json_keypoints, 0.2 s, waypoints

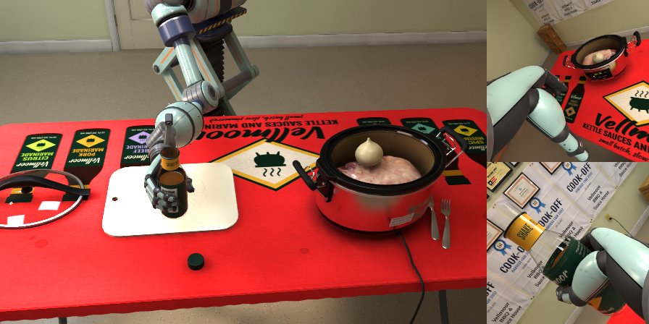R 616 -719 241, 99 -5 -10, -5 -100 1, 31, tips 15 22 122, 20 72 124, 4 64 125, -13 71 121. L 382 -49 515, 0 0 -100, -100 0 0, 96, tips 15 12 123, 21 -106 124, 4 -106 125, -13 -107 122. Camera 1198 -1227 956, -48 61 -63, 77 64 2
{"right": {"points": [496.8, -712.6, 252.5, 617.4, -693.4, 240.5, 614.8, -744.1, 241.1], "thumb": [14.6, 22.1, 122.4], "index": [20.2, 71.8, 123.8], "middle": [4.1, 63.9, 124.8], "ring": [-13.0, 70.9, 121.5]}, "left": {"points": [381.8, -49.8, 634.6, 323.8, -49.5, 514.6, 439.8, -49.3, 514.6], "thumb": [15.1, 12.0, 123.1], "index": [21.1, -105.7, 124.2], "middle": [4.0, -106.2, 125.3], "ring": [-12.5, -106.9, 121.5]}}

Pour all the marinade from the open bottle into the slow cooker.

{"right": {"points": [512.7, -691.7, 300.6, 632.2, -674.7, 288.6, 632.0, -710.6, 289.0], "thumb": [18.5, 54.1, 113.1], "index": [20.1, 52.4, 119.7], "middle": [4.8, 53.2, 120.8], "ring": [-12.5, 63.3, 119.6]}, "left": {"points": [381.3, -48.4, 634.9, 323.4, -48.3, 514.8, 439.4, -48.1, 514.9]}}
